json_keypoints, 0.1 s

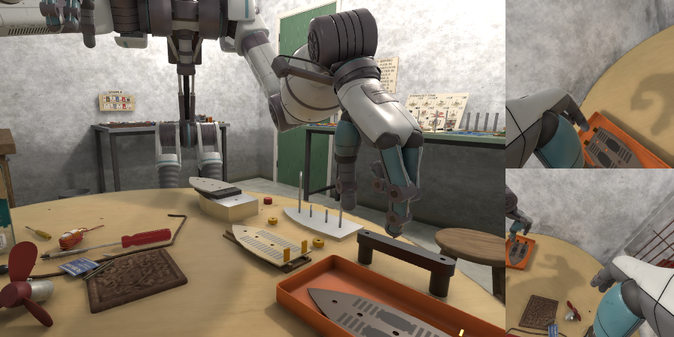R 612 -212 422, 0 0 -100, 100 0 0, 119, tips 21 -14 152, 30 130 154, 6 130 155. L 924 183 161, -2 2 -100, -100 -7 2, 42, tips 21 -15 153, 21 -100 154, 8 -55 93. Base. Camera 1236 -54 291, -95 25 -21, 25 97 0
{"right": {"points": [612.6, -211.7, 542.1, 542.9, -211.9, 422.2, 681.9, -211.6, 421.9], "thumb": [21.3, -13.6, 151.9], "index": [30.0, 129.6, 153.6], "middle": [5.7, 130.3, 154.5]}, "left": {"points": [926.7, 180.8, 280.6, 893.2, 181.4, 161.4, 954.6, 185.5, 160.0], "thumb": [21.4, -15.4, 153.0], "index": [21.3, -100.0, 154.3], "middle": [8.3, -54.7, 93.2]}, "base": [0.0, 0.0, 0.000]}

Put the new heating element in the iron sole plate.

{"right": {"points": [612.5, -211.5, 542.3, 542.9, -211.9, 422.4, 681.9, -211.7, 422.2], "index": [30.0, 129.5, 153.6], "middle": [5.7, 130.2, 154.5]}, "left": {"points": [880.6, 167.9, 264.6, 846.1, 174.4, 145.8, 906.8, 162.9, 143.6], "thumb": [21.3, -15.1, 153.0], "index": [21.3, -100.2, 154.3], "middle": [8.0, -53.8, 92.7]}, "base": [-0.1, 0.0, 0.000]}
